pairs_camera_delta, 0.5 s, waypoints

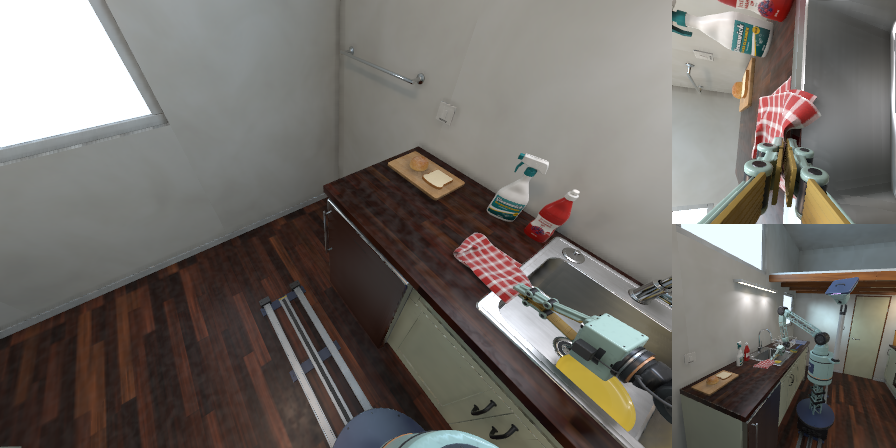R 577 209 759, -34 -42 84, 13 87 48, 3. Base. Head 19 48. Camera 907, 0 -66 -75

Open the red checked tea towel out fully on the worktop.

position x=+0 y=-2 z=-2 rotation rx=+0.6 ry=-0.1 rz=+0.1 grip=-3 | base forward=+0 left=+0 turn_left=+0.0 | head pan=+0.2 tilt=-0.1
